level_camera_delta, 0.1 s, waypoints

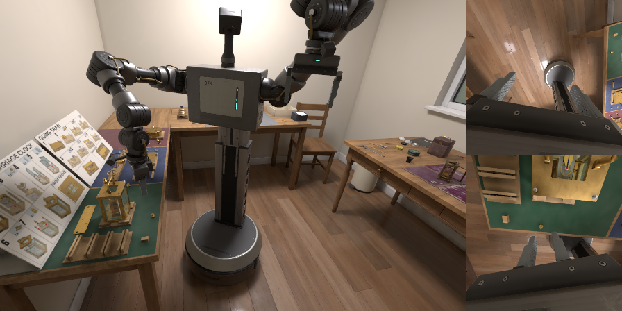R -320 508 681, 1 100 0, -51 0 86, 30. L 222 134 629, 0 100 0, -95 0 31, 110. Base. Camera 647, 2 46 89, 100 -5 0

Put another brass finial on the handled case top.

R521560494500453500500 L500500500 B499500500
